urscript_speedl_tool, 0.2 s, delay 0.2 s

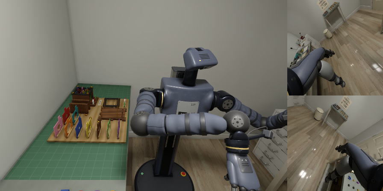R 318 469 284, 0 100 0, 4 0 -100, 96, tips 15 -12 123, 21 106 124, 4 106 125, -13 107 122, -28 104 102. L 755 539 504, 0 100 0, -4 0 100, 96, tips 15 12 123, 21 -106 124, 4 -106 125, -13 -107 122, -28 -104 102. Base. Camera 784, 3 46 89, 100 -7 0

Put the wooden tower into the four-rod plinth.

speedl(in_tool([0.000, 0.000, 0.000, 0.00, 0.00, 0.00]), a=5) # right
rq_move(0) # right
set_thumb([0.000, 0.000, 0.000]) # right
set_index([0.000, 0.000, 0.000]) # right
set_middle([0.000, 0.000, 0.000]) # right
set_ring([0.000, 0.000, 0.000]) # right
set_little([0.000, 0.000, 0.000]) # right
speedl(in_tool([0.000, 0.000, 0.000, 0.00, 0.00, 0.00]), a=5) # left
rq_move(0) # left
set_thumb([0.000, 0.000, 0.000]) # left
set_index([0.000, 0.000, 0.000]) # left
set_middle([0.000, 0.000, 0.000]) # left
set_ring([0.000, 0.000, 0.000]) # left
set_little([0.000, 0.000, 0.000]) # left
set_base([-0.004, 0.000, -0.34])
